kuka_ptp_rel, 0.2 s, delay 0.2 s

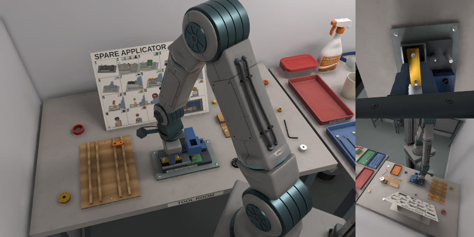R joints 26 29 1 131 -1 19 -64, 399 -157 861, 1 0 -100, 63 -77 0, 17. Torso joints 539. Base. Camera 102 371 1677, 31 -62 -72, -90 -43 -2

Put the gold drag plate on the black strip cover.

PTP_REL {A1 0.04, A2 0.19, A3 0.04, A4 -0.05, A5 0.01, A6 -0.10, A7 -0.01}
GRIP(31.7)
